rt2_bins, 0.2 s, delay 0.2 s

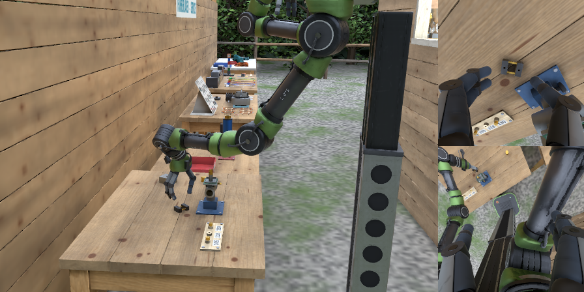R 249 -235 1581, 4 2 -100, -26 -97 -3, 126, tips 0 -75 146, 12 74 147, -12 74 147. L 575 41 921, 1 2 -100, -53 -85 -2, 65, tips 0 42 145, 12 -41 147, -12 -41 147. Base. Camera 50 1556 1544, 23 -94 -27, -97 -25 1

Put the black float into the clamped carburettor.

0 128 128 128 128 128 128 0 128 128 128 128 128 128 128 128 128 128 128 127 127 128 127 123 128 128 128 128 128 128 128 128 128 128 128 128
